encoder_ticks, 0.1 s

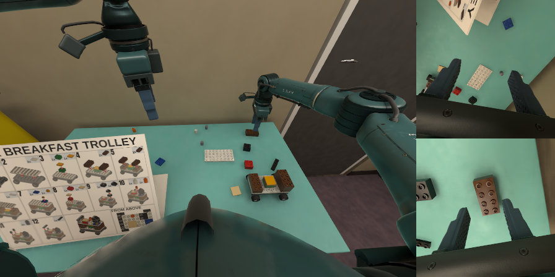R joints 86 27 -99 49 -85 80 -59, 614 -259 64, -1 0 -100, 99 -15 -1, 47. L joints 124 34 -100 102 119 -94 -7, 410 118 316, 0 0 -100, 96 29 0, 68. Torso joints 292. Base. Head -3 46. Camera 110 -4 502, 70 -4 -72, -5 -100 0
3028,2353,923,2605,1077,2959,1376,47,3460,2432,910,3205,3406,981,1972,68,292,0,0,2048,2013,2568

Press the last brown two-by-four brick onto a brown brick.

3014,2337,923,2573,1074,2946,1350,47,3460,2432,910,3205,3406,981,1972,68,292,0,0,2048,2014,2568
